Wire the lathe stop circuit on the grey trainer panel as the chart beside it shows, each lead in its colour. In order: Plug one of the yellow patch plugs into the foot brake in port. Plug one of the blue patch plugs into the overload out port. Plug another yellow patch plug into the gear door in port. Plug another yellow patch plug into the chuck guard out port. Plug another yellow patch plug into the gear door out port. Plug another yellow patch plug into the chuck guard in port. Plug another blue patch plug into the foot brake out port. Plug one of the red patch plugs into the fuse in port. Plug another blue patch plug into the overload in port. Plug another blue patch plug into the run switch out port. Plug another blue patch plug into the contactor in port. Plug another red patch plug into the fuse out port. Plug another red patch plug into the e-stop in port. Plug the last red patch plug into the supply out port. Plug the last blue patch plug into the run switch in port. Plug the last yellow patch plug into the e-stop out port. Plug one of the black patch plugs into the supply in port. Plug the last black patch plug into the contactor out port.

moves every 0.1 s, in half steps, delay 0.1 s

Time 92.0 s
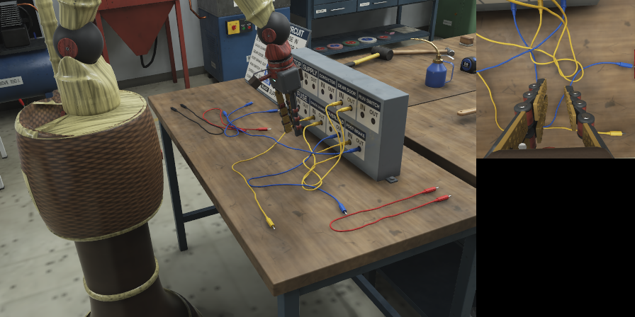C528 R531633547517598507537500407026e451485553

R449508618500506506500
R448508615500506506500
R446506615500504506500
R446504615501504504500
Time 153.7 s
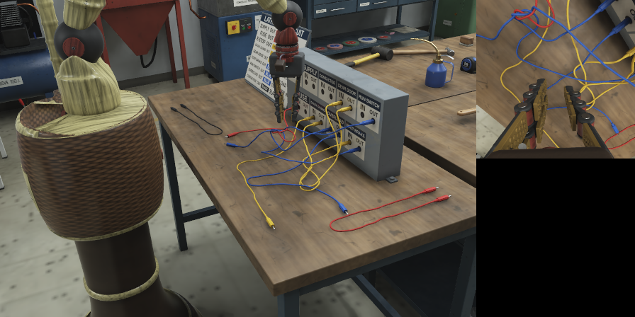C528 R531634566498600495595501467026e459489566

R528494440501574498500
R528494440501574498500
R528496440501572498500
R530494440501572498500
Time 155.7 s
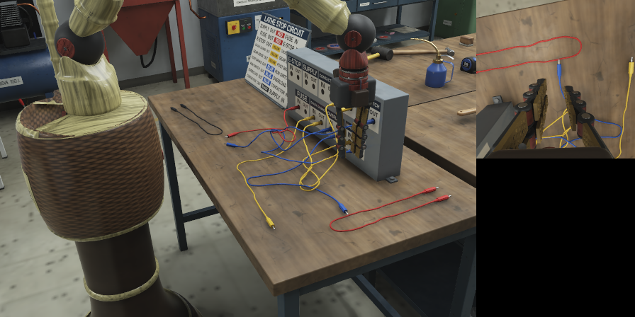C528 R562632504500600501403500475026e476508533

hold
hold
hold
R495494503
hold
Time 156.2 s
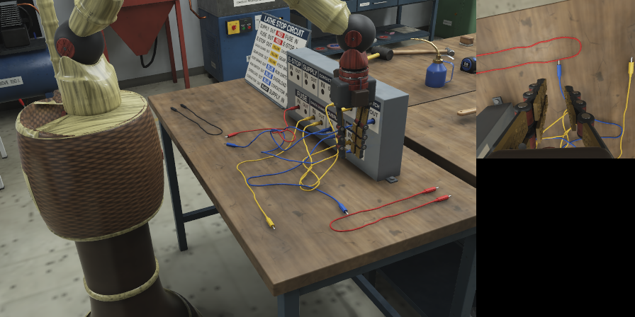C528 R562632504500600500403500475026e476509534

R495494503
hold
hold
R494520504
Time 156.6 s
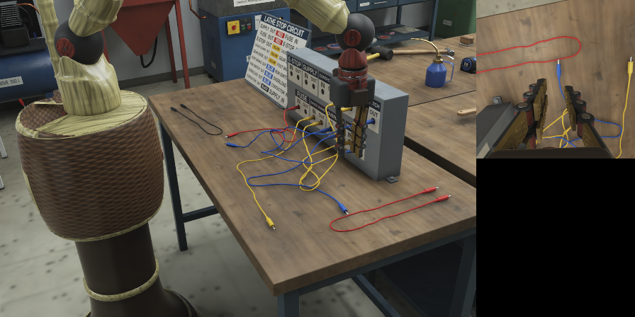C528 R562631504500600500403500475026e476508534

R491548508
R490578511
R492594512
R487606515
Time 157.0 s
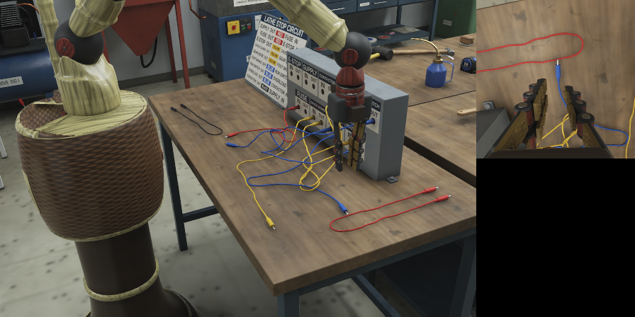C528 R561644506500600501403500474026e478513533

R487606513
R491590503499500497500
R493572496
R496546492
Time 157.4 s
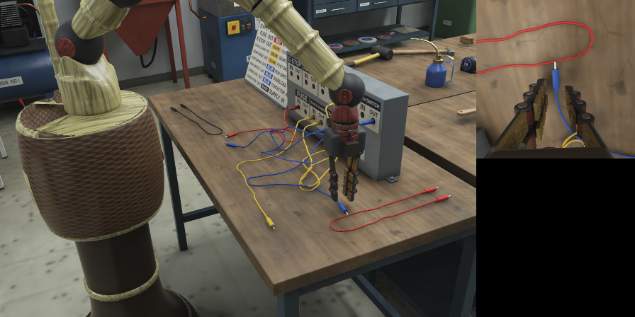C528 R559667507500600500403500474026e484526532

R497528497
R498508499
hold
hold
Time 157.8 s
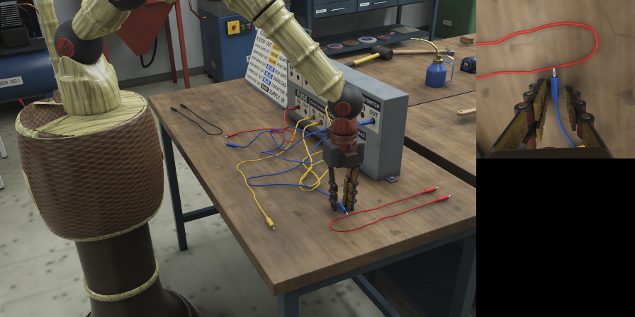C528 R559672506500600500403500474026e486530531

R497502501500500500474
R497504501
hold
hold
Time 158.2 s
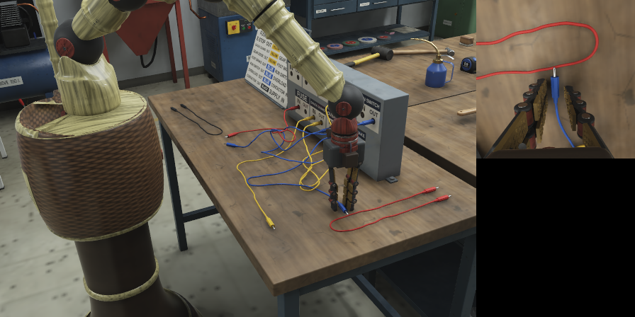C528 R559672506500600500403500475026e486531531

hold
hold
hold
hold
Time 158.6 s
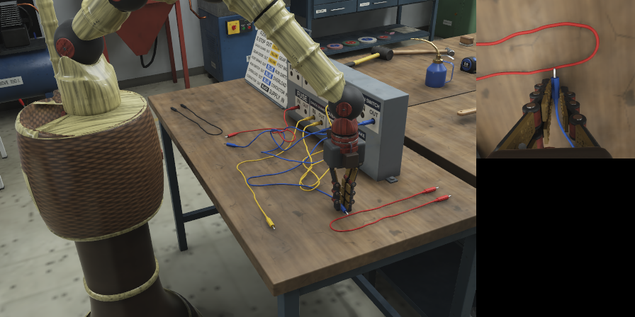C528 R559672506500600500403500475011e486531531

hold
hold
hold
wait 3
R489490526
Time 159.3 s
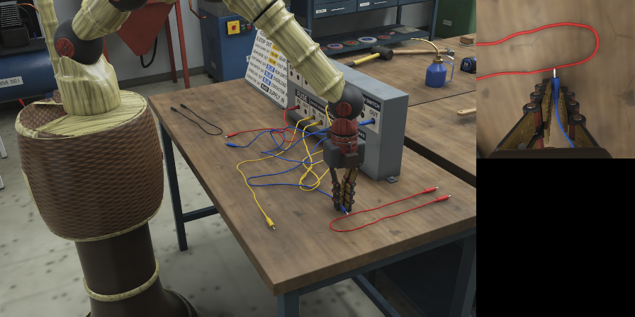C528 R559672506500600500403500474010e486531531

R485472546
R487428540
R491388522
R492370510502498501500
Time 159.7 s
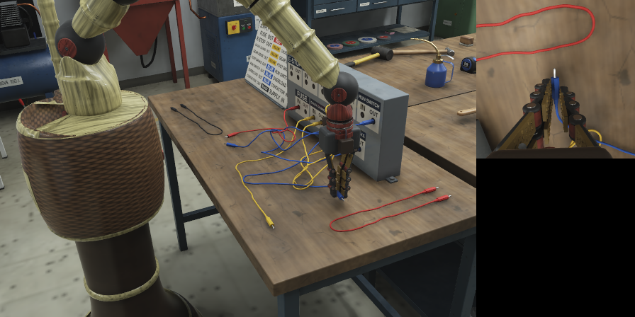C528 R558663513501600499403501474010e483523535

R492372510501494503500
R489378532501480503500
R482394561499464502500
R475424591499448502500
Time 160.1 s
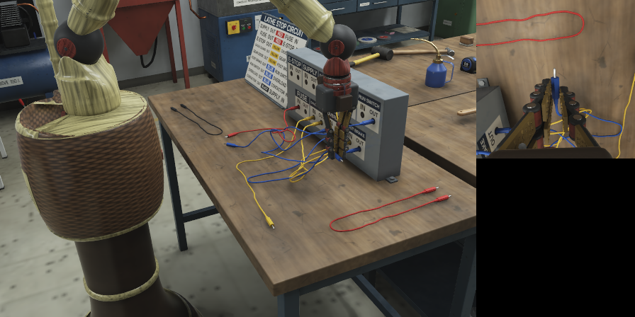C528 R556637519501600500407501464010e474506540

R468452612499434502500
R465476621501428503500
R464486623501426503500
R462488622501426503500
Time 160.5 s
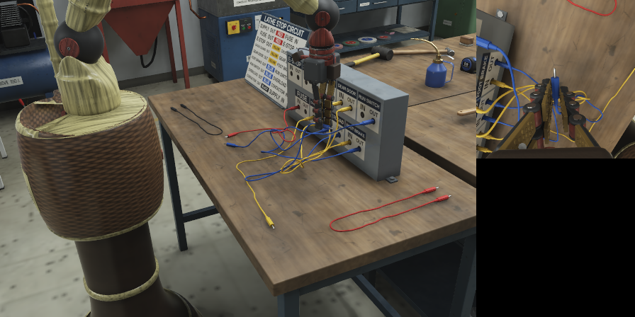C528 R550628543501600499435500424010e467495552

R462488622502426501500
R462488624502426501500
R464488625502426501500
R466488624502426501500
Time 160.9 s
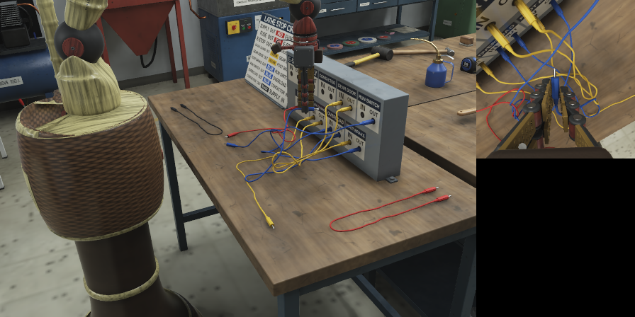C528 R542627570501600499485499401010e461490565

R471492621502428501500
R500502609502442501500
R534514595501458503500
R553520563502478501500
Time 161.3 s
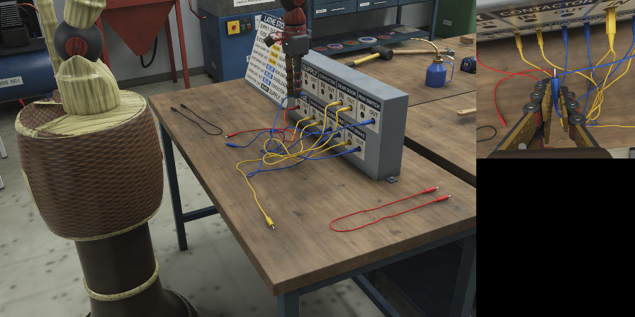C528 R540627595500600499533499405010e459490577

R554518534
R530508510503500499500
hold
hold
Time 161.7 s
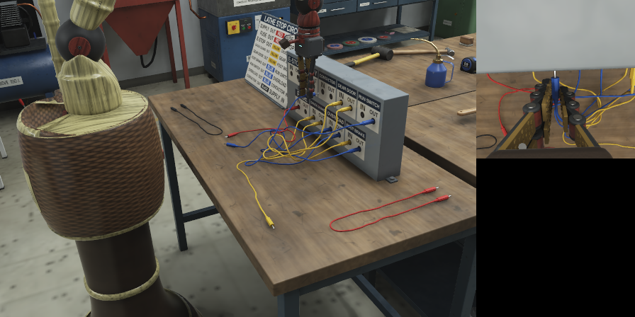C528 R550631602499600500539500408010e467497582

R496494499
hold
hold
hold
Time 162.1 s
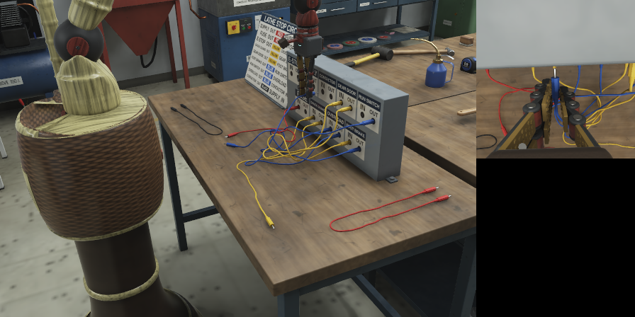C528 R549630602500600500538500408010e467497582

hold
R497494497
hold
R499496497
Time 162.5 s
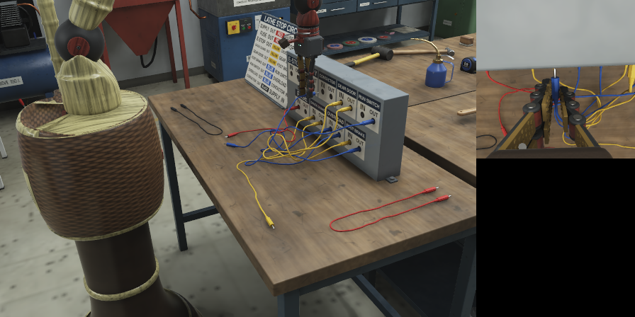C528 R549630602500600500538500408010e467497582

hold
hold
hold
R506496502
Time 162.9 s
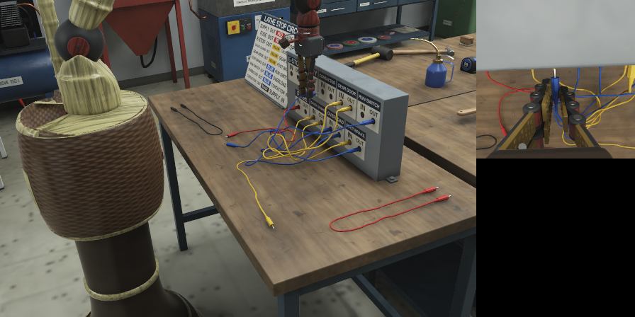C528 R550630602500600500538500408010e467497581

R513496504
R513496506
R509498505
R508496502
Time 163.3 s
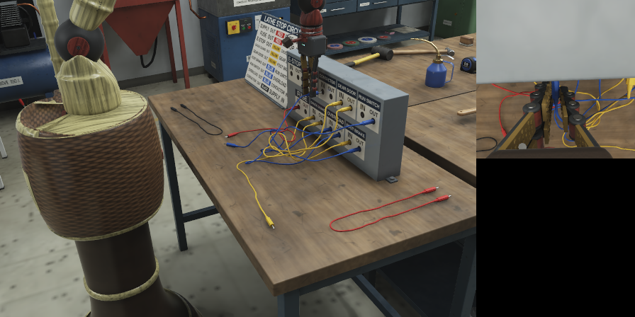C528 R552630603500600500538500408010e469499582

R508496502
R508496502
R508498502501500498500
R508498502
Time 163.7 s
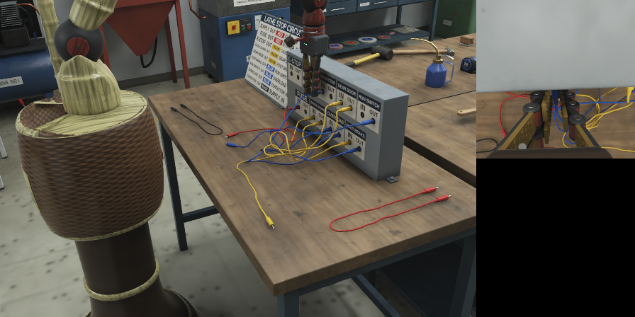C528 R554630603500600500538500408010e470500582

hold
hold
hold
R508496502501500498500
R513494506
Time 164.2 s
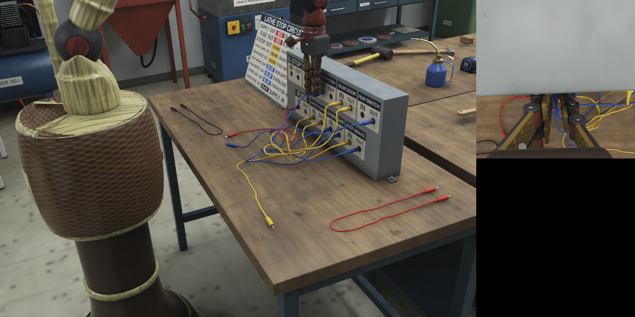C528 R555630604500600500538500408010e470500583

R518494508501500496500
R524496510
hold
hold
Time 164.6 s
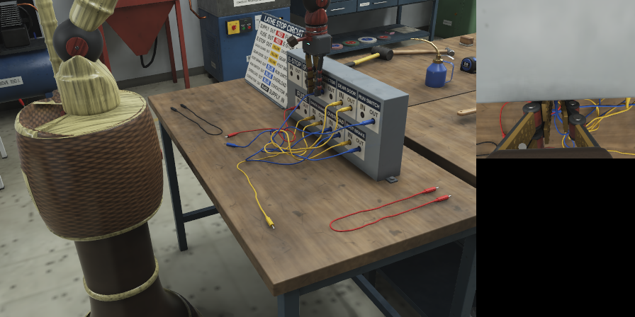C528 R556630604500600500538500408010e472502583

R510496503
R504496501501500496500
R500498500501500498500
R496498499
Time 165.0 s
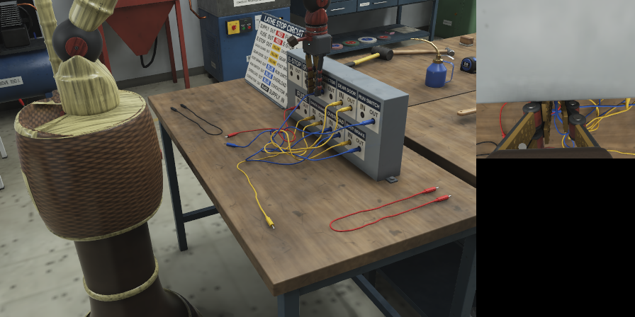C528 R556630604500600500538500408010e472502583

hold
R496498499500500500500
hold
hold
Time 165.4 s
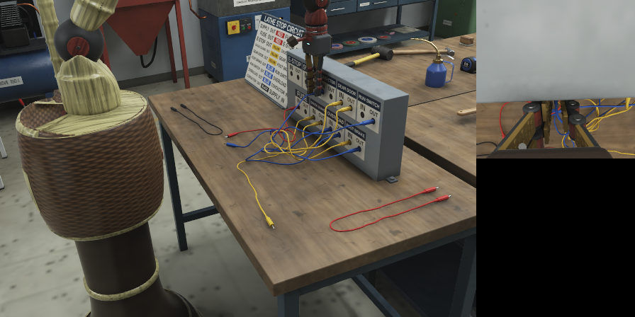C528 R556630604500600500539500408010e471501583

R498498499500500500515
hold
hold
hold
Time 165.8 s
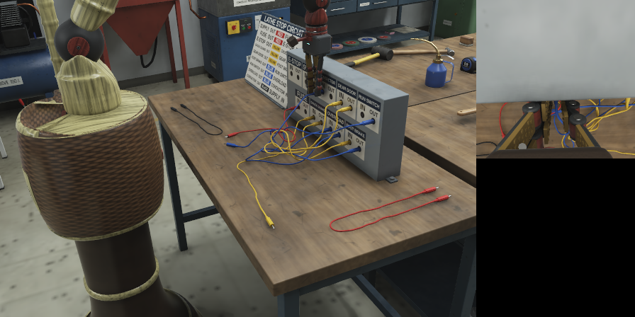C528 R556630604500600500539500408013e471501583

hold
hold
hold
hold
hold
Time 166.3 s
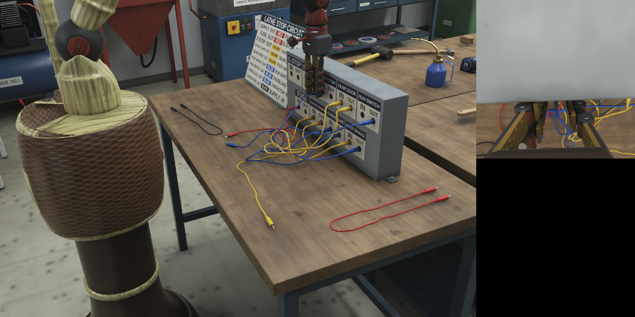C528 R556630604500600500539500408026e471501583

hold
R489476494
R477458488
R451450478
R426456463
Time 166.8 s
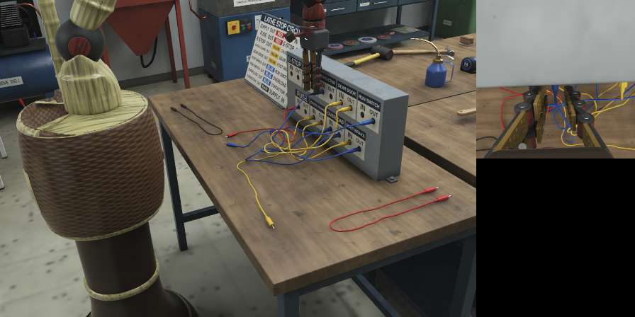C528 R553625603501600500538500408026e468497582

R421454445503500497500
R428454430504500495500
R439456423504500493500
R449458424502500492500
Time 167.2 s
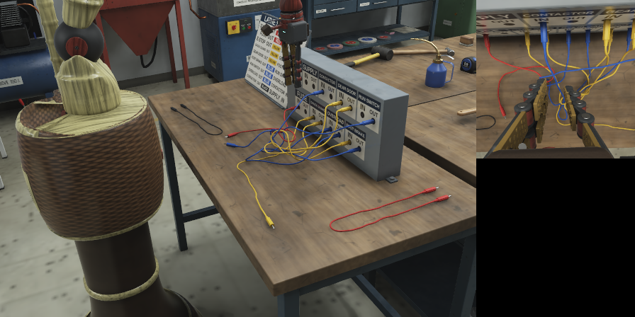C528 R536615590504600502538500408026e453484575

R461466439502500494500
R472476457501500496500
R485486476
hold
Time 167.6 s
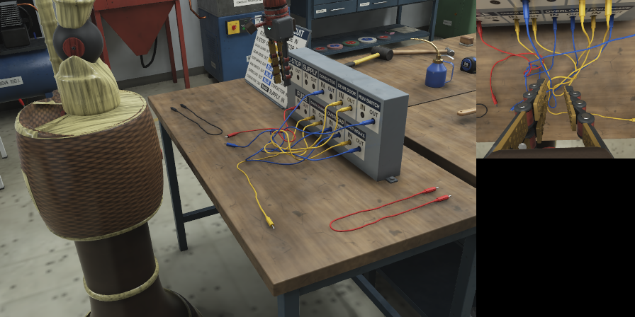C528 R529609579510599504539500408026e440476568

hold
hold
B500499500
B501492500
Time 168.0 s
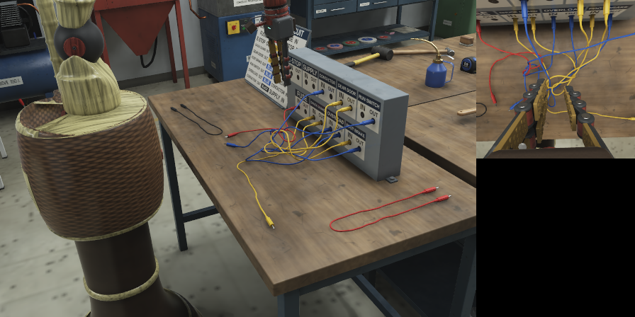C528 R529609578509600504539500408026e440476568

B502478499
B503464499
B504453499
B505447498
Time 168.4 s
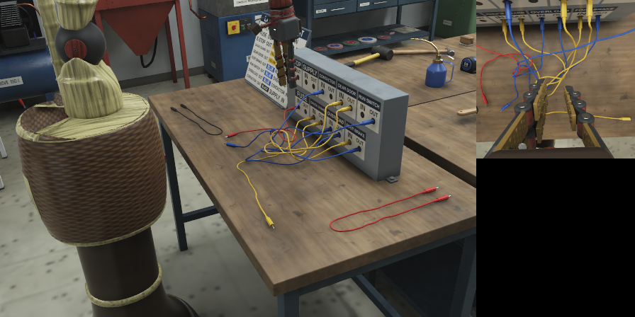C528 R534609568509600503538500408026e444476559

B505446498
B504451499
B503461499
B502475499
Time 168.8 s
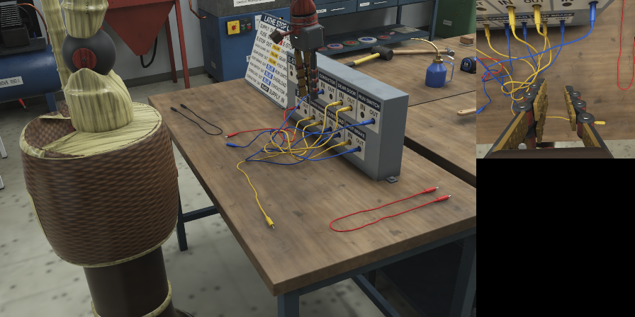C528 R545609547509600504538501407026e454476539

B501489500
hold
hold
hold
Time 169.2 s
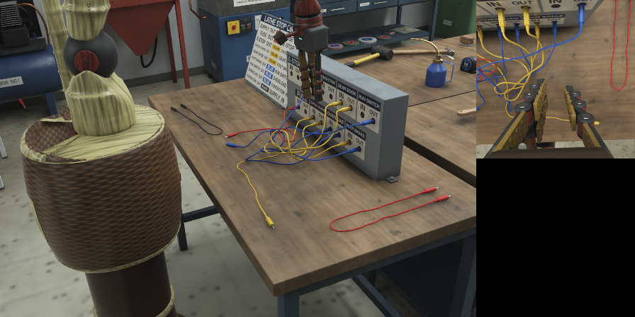C528 R546609544509600504538500407026e457476534

hold
R518502483
R538506474503500499500
R561512461505500497500
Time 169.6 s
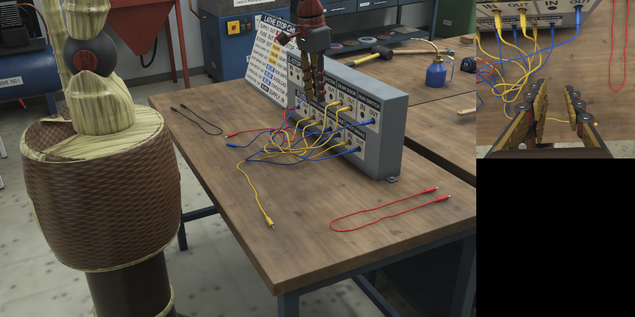C528 R549610542509600504538500407026e458476533

R577516449505500497500
R587518444503500497500
R592516443504500495500
R595514451504500495500
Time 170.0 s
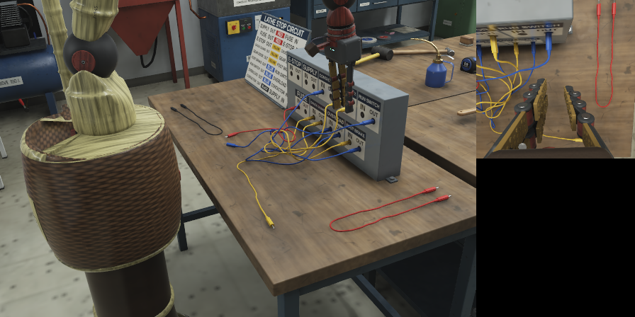C528 R567614531510599507538503408026e471484529

R600512463504500495500
R605510479504500495500
R607510488
R606516492502500494500
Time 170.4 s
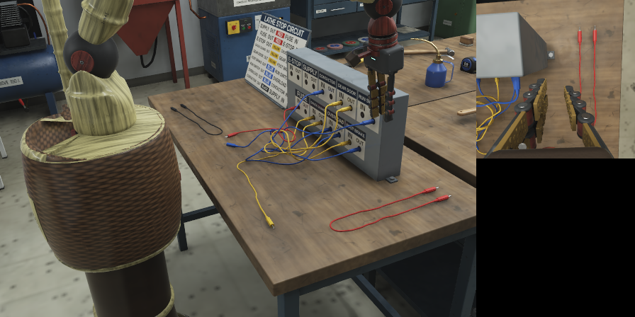C528 R590617523511599511538506408026e487496523

R604526491504500495500
R593538485
R580548479502500494500
R560544481502502494500
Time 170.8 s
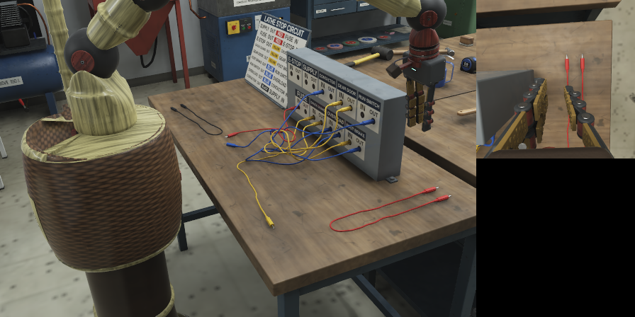C528 R612625520512598513538507408026e503515521

R538532487
R518512495501500496500
hold
hold
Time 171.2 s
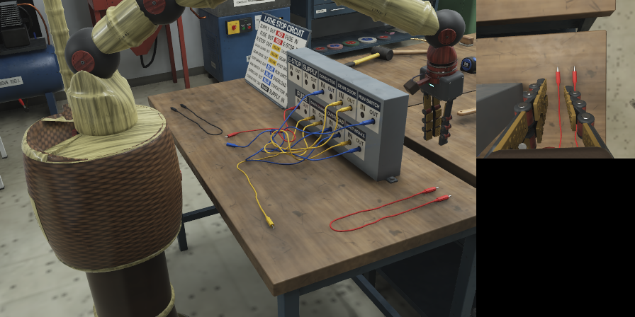C528 R620632517514598514538508408026e510529518

hold
hold
R497498501
R497498503
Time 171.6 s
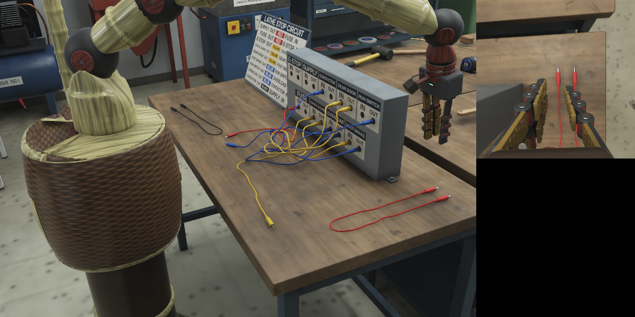C528 R620631517514598514538508408026e510528518

hold
hold
hold
R494520500
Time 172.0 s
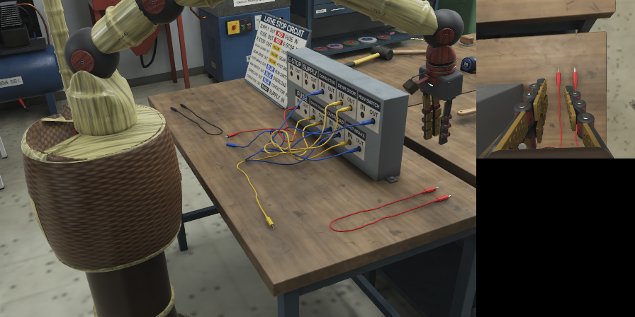C528 R620632518514598514538508408026e510528518

R492546499
R487578500
R485594500499500497500
R484606499
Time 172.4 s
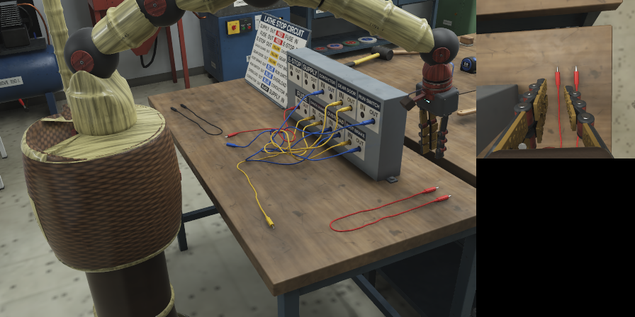C528 R619645517514598514538508408026e512533518

R487602500
R496590505
R506568508
R506544508
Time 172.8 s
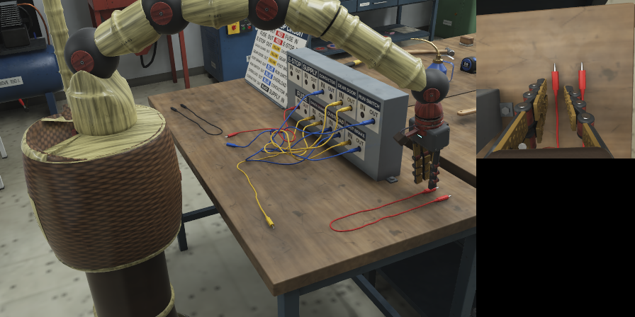C528 R618666518515598514538507408026e515545518

R501524504
R497508501
hold
hold
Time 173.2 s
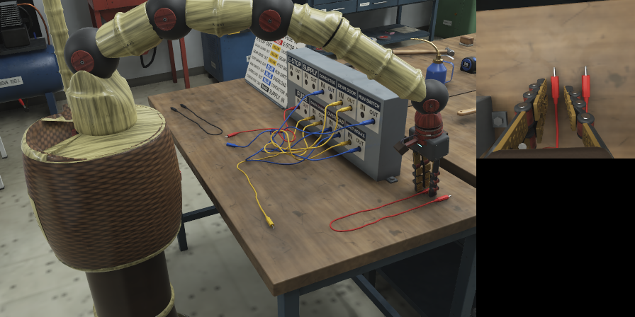C528 R619671518515598513538507408025e516551518

R496502501500500500490
R496502501500500500490
R496502501500500500490
hold
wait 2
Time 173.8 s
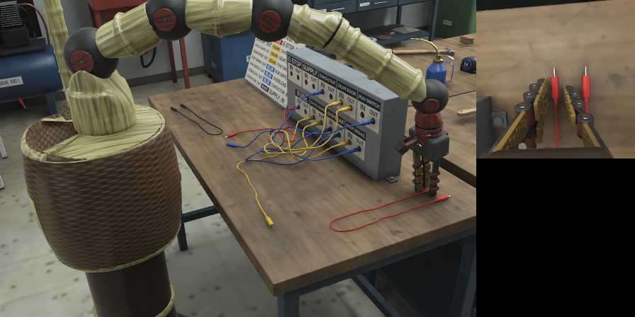C528 R619671518515598514538507408023e516552518

R496502499499500497479
hold
hold
hold
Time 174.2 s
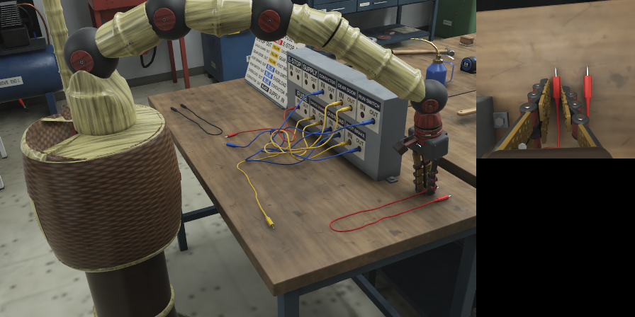C528 R619671519515598514538507408016e516552518

hold
hold
hold
hold
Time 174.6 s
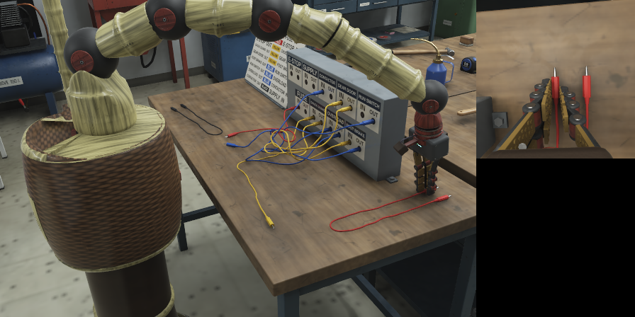C528 R619671519515598514538507408011e516552518

hold
R487478496498500499500
R475450494496500499500
R461416492497500497500
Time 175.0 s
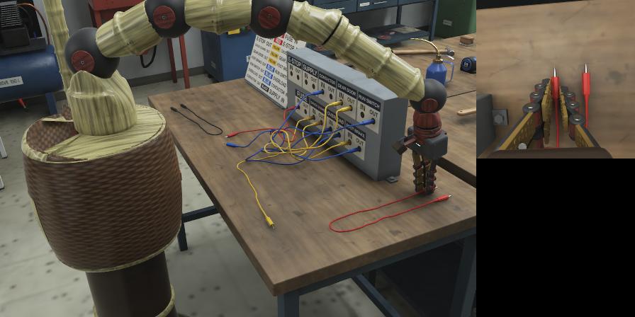C528 R618670518516598513538506408011e516550518

R440402489494500498500
R418412480
R399436474496500501500
R390458471
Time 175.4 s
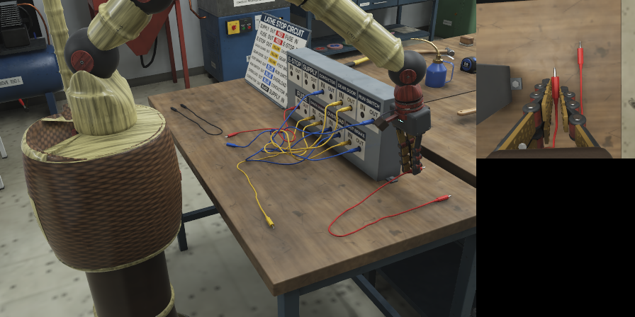C528 R603651514519598510538502407011e506525518

R385470474497500503500
R380476487
R377480503497500503500
R378482522
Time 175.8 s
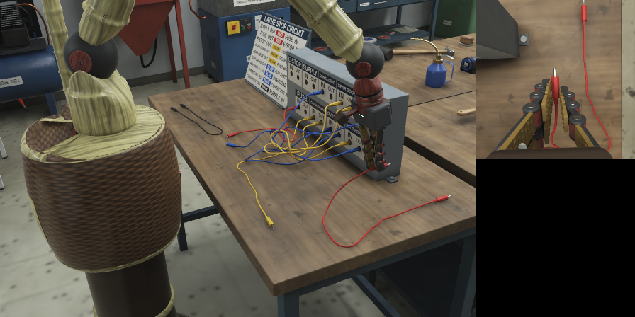C528 R578645510519598508538500407011e491506517

R381486538
R387490552
R390492562
R396492570
